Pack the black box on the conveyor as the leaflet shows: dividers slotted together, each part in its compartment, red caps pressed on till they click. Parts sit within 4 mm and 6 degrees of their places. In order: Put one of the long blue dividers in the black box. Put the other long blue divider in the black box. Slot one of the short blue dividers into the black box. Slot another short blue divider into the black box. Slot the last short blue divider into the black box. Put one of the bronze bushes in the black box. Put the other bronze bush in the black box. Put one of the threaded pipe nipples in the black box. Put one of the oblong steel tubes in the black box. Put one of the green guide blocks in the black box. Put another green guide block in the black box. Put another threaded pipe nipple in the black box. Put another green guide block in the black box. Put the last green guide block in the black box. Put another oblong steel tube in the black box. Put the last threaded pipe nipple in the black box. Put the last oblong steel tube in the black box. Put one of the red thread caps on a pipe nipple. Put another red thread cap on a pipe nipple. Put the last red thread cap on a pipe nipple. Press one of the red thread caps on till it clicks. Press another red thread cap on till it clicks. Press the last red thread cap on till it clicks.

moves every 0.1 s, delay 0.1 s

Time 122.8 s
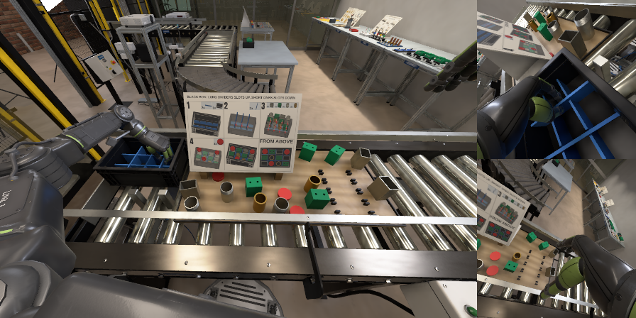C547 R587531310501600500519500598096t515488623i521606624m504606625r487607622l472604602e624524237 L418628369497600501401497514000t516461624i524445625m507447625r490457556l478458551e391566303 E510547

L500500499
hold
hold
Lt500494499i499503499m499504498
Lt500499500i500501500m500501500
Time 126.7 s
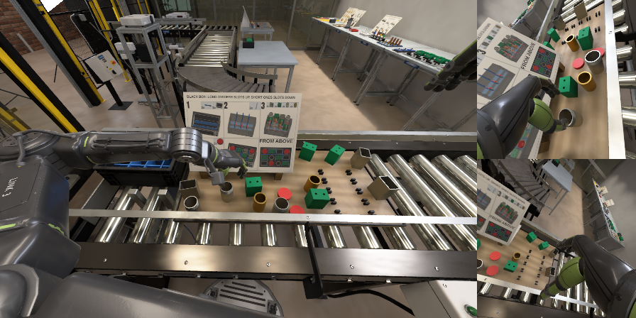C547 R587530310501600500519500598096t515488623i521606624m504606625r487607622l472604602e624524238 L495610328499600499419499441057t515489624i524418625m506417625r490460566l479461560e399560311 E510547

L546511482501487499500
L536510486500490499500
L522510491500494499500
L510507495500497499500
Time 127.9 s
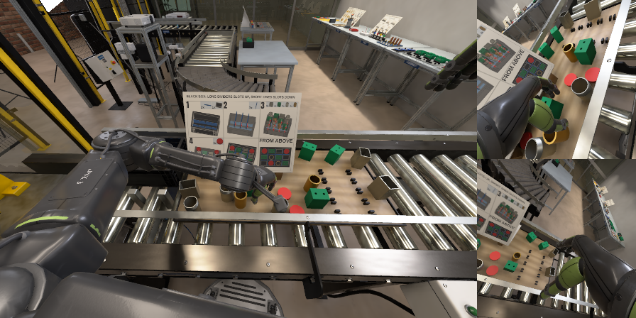C547 R587530310500600500519500598096t515488623i521606624m504606625r487607622l472604602e624524238 L517616320501600500433501425057t515489624i524418625m506417625r490460566l479461560e426568321 E510547

L492499501500508500500
L490499502500512500500
L488499502500514500500
L488499502500514500500e480491494
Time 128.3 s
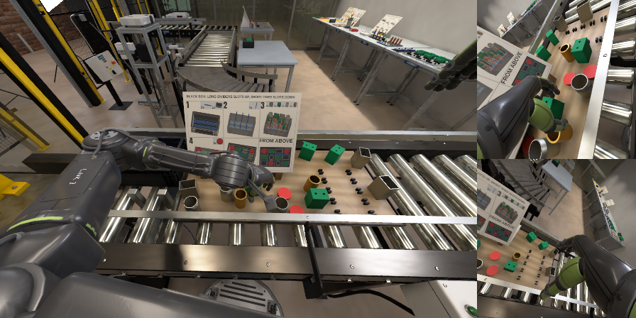C547 R587530310500600500519500598096t515488623i521606624m504606625r487607622l472604602e624524238 L515616320501600500425501434057t515489624i524418625m506417625r490460566l479461560e420567320 E510547

L488500502500514500500e482490494
L489500502500512500500
L491500501500509500500
L494498501500506500500
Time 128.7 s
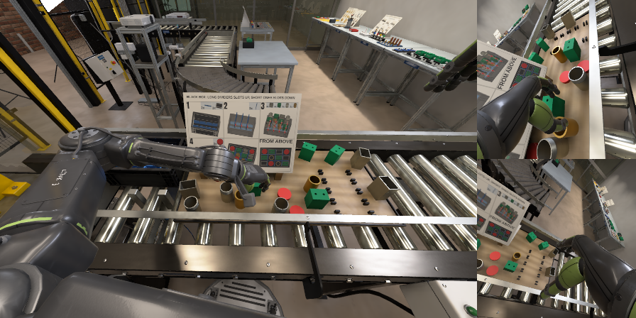C547 R587531310500600500519500598096t515488623i521606624m504606625r487607622l472604602e624524238 L510617321501600500414501450057t515489624i524418625m506417625r490460566l479461560e413564318 E510547

L497499500500503500500
hold
hold
hold
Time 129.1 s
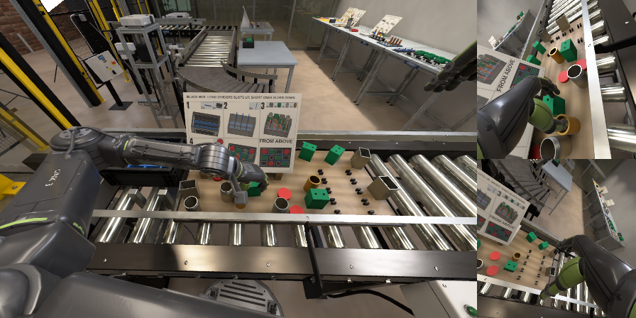C547 R587531310500600500519500598096t515488623i521606624m504606625r487607622l472604602e624524238 L509617322501600501411501455057t515489624i524418625m506417625r490460566l479461560e411563317 E510547

hold
hold
L498499499
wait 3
L503496500
L509493503
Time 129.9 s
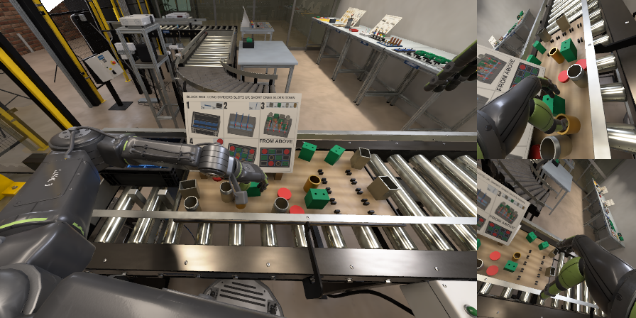C547 R587531310500600500519500598096t515488623i521606624m504606625r487607622l472604602e624524238 L509617322501600501411501455057t515489624i524418625m506417625r490460566l479461560e411563317 E510547

L521493508
L533494513
L541496517500499500500
L545497519
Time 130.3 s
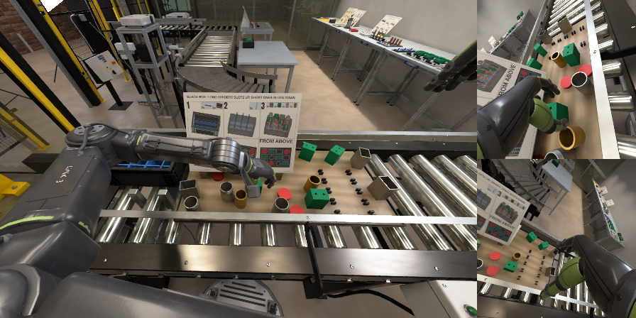C547 R587531310500600500519500598096t515488623i521606624m504606625r487607622l472604602e624524238 L518615325501600500411501455057t515489624i524418625m506417625r490460566l479461560e420562321 E510547

L545499518e546498509
L541498516501499499500
L530498512
L519499508
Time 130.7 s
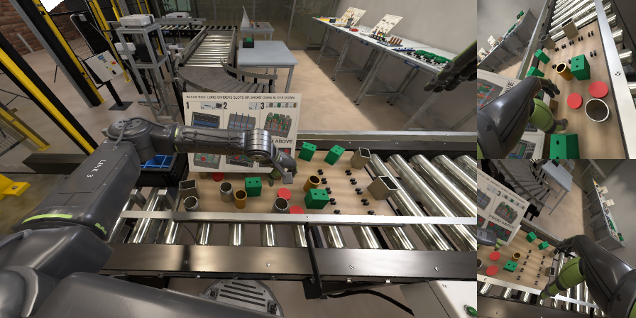C547 R587531310500600500519500598096t515488623i521606624m504606625r487607622l472604602e624524238 L537614333500600499411500454057t515489624i524418625m506417625r490460566l479461560e438562324 E510547

L508499504
hold
L499499499
hold
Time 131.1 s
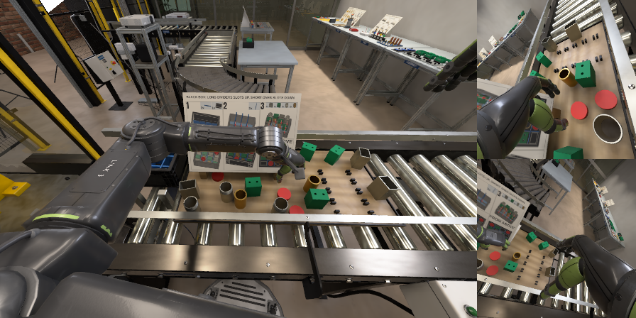C547 R587531310500600500519500598096t515488623i521606624m504606625r487607622l472604602e624524238 L542614335501600500412501453057t515489624i524418625m506417625r490460566l479461560e443562324 E510547

B500499500
B502492500
B504479500
B507467500
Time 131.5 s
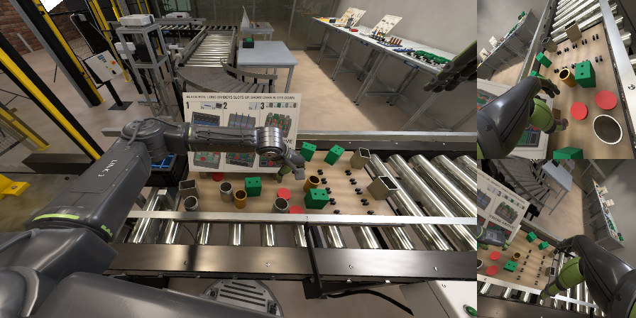C547 R587530310501600500519500598096t515488623i521606624m504606625r487607622l472604602e625524238 L543614335501600500412501453057t515489624i524418625m506417625r490460566l479461560e445562324 E510547

B508460500
B508461500
B506469500
B503484500
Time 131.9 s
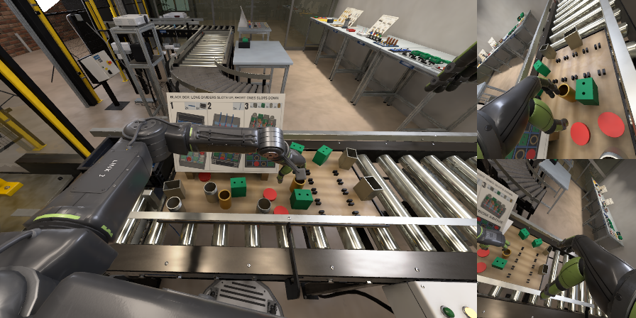C547 R588531310500600500519500598096t515488623i521606624m504606625r487607622l472604602e623524237 L543615335501600500412501453057t515489624i524418625m506417625r490460566l479461560e443563324 E510547

hold
hold
hold
hold
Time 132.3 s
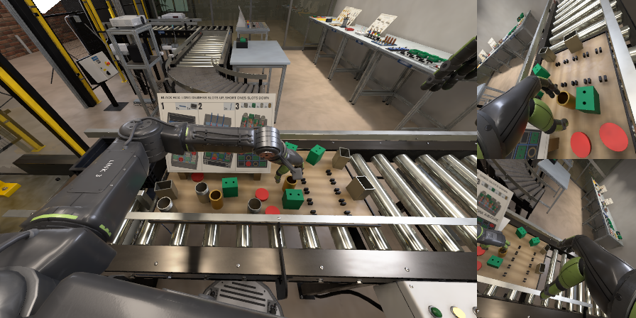C547 R585531310500600500519500598096t515488623i521606624m504606625r487607622l472604602e621523239 L540614335501600500412501453057t515489624i524418625m506417625r490460566l479461560e440562324 E510547

hold
hold
hold
hold
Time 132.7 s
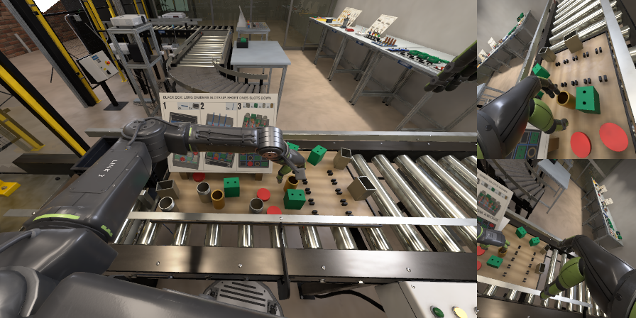C547 R587531310500600500519500598096t515488623i521606624m504606625r487607622l472604602e623524238 L542615335501600500412501453057t515489624i524418625m506417625r490460566l479461560e443562324 E510547

hold
L503499501
L510499504
R502500499 L516501506500499500500
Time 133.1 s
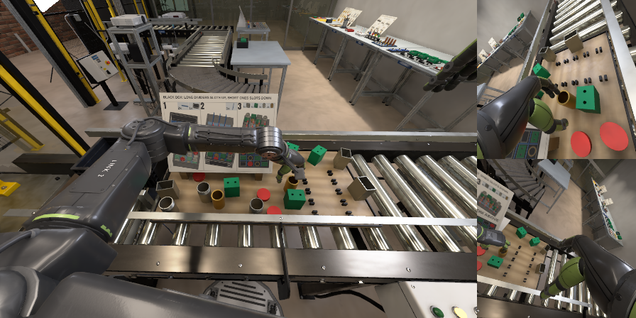C547 R587530310501600500519500598096t515488623i521606624m504606625r487607622l472604602e624524238 L543614335501600500412501453057t515489624i524418625m506417625r490460566l479461560e445563324 E510547

L517503507
L512504506
L506504503
L501502501
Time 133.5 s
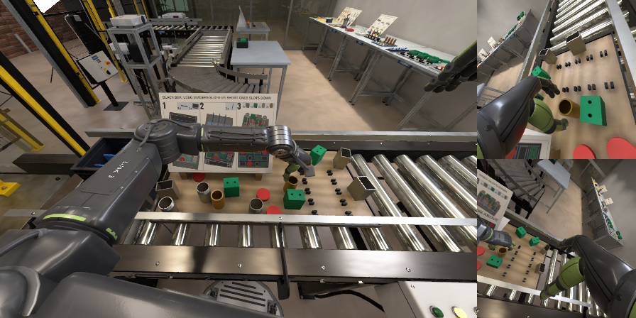C547 R587531310500600500519500598096t515488623i521606624m504606625r487607622l472604602e623524238 L549616338501600499412500452057t515489624i524418625m506417625r490460566l479461560e450564324 E510547

hold
hold
L499499499
hold
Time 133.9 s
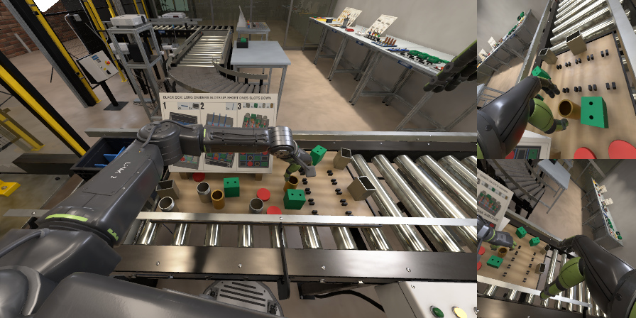C547 R587531310500600500519500598096t515488623i521606624m504606625r487607622l472604602e624524238 L550617339501600500412501452057t515489624i524418625m506417625r490460566l479461560e452564324 E510547

hold
L499499499
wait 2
L499503499
L499509499
